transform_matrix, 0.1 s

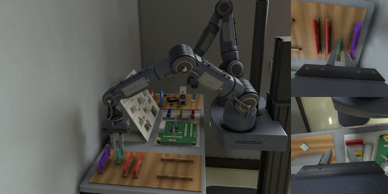R 259 -229 100, 0 1 -100, 3 100 1, 48. L 580 344 83, 0 -1 -100, 100 -2 0, 24. Base. Camera 257 1326 679, 18 -92 -35, -98 -17 -5
right matrix: -1.000 0.026 -0.001 0.259 0.026 1.000 0.013 -0.229 0.001 0.013 -1.000 0.100; gripper: 0.048
left matrix: 0.015 1.000 -0.001 0.580 1.000 -0.015 -0.006 0.344 -0.006 -0.001 -1.000 0.083; gripper: 0.024
base: 0.000 0.000 0.000

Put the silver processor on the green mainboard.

right matrix: -0.989 -0.145 0.003 0.261 -0.145 0.989 0.002 -0.286 -0.004 0.001 -1.000 0.104
left matrix: 0.015 1.000 -0.001 0.580 1.000 -0.015 -0.005 0.344 -0.005 -0.001 -1.000 0.083
